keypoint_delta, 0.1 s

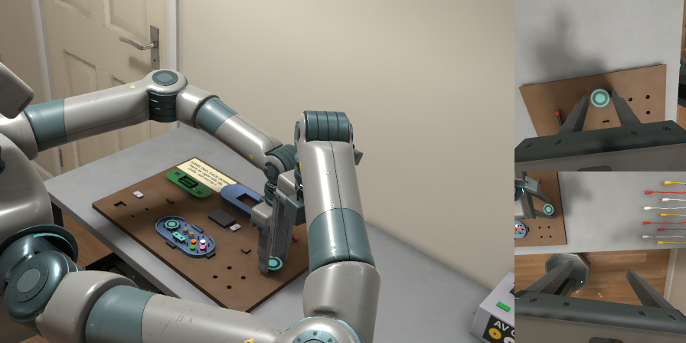R 120 667 746, 0 100 0, 59 0 -81, 128. L 95 908 1051, 0 100 0, -69 0 -72, 56. Base. Camera 945, 3 54 84, 100 -6 0

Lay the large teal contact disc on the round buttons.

R500500500500500500500500500 L499503500502499500502499500 B500500500
